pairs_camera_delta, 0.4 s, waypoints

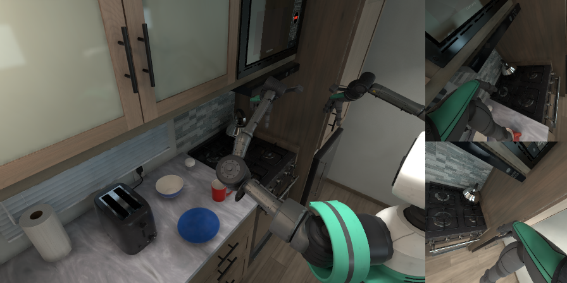R 529 -111 1081, 0 83 56, -8 -56 83, 96, tips 15 -12 123, 21 106 124, 4 106 125, -13 107 122, -28 104 102. L 211 -100 1032, 1 78 63, 16 62 -77, 94, tips 15 7 124, 23 -100 126, 6 -103 125, -10 -40 66, -21 -39 60. Camera 983, 0 -83 -56

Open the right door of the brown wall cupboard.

R: position x=-1 y=+0 z=-3 rotation rx=+0.1 ry=+0.0 rz=+0.0 | L: position x=-44 y=-13 z=-67 rotation rx=+12.3 ry=-9.2 rz=-9.5 grip=-12 thumb thumb_x=+0 thumb_y=-6 thumb_z=+0 index index_x=+0 index_y=+6 index_z=+0 middle middle_x=+0 middle_y=+7 middle_z=+0 ring ring_x=+0 ring_y=+0 ring_z=+0 little little_x=+0 little_y=+0 little_z=+0
